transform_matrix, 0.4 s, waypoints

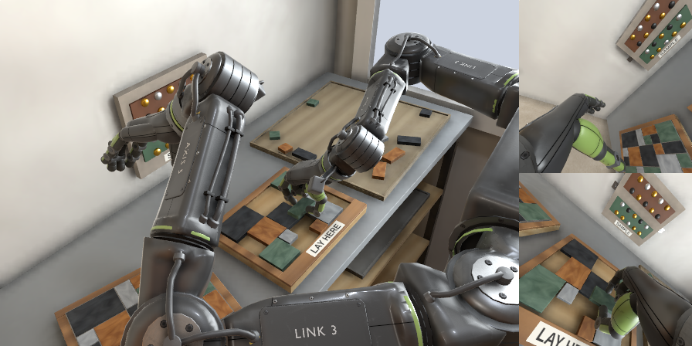R 417 -11 49, 3 1 -100, 100 -6 3, 14, tips 17 27 107, 17 66 108, 6 45 62, -10 43 56, -22 42 51. L 513 260 274, 14 30 -94, -99 0 -15, 96, tips 15 12 123, 21 -106 124, 4 -106 125, -13 -107 122, -28 -104 102. Base. Camera 45 570 701, 50 -60 -63, -80 -60 -5
right matrix: 0.062 0.998 0.032 0.417 0.998 -0.063 0.010 -0.011 0.012 0.031 -0.999 0.049; gripper: 0.014; thumb: 0.017 0.027 0.107; index: 0.017 0.066 0.108; middle: 0.006 0.045 0.062; ring: -0.010 0.043 0.056; little: -0.022 0.042 0.051
left matrix: 0.047 -0.989 0.142 0.513 -0.954 -0.002 0.299 0.260 -0.295 -0.149 -0.944 0.274; gripper: 0.096; thumb: 0.015 0.012 0.123; index: 0.021 -0.106 0.124; middle: 0.004 -0.106 0.125; ring: -0.013 -0.107 0.122; little: -0.028 -0.104 0.102
base: 0.000 0.000 0.000

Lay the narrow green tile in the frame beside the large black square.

right matrix: 0.076 0.997 0.030 0.402 0.997 -0.076 0.008 0.011 0.010 0.030 -1.000 0.037; gripper: 0.000; thumb: 0.017 0.033 0.104; index: 0.019 0.058 0.105; middle: 0.006 0.045 0.063; ring: -0.010 0.042 0.056; little: -0.021 0.042 0.051
left matrix: 0.046 -0.989 0.141 0.513 -0.956 -0.003 0.294 0.260 -0.291 -0.148 -0.945 0.274
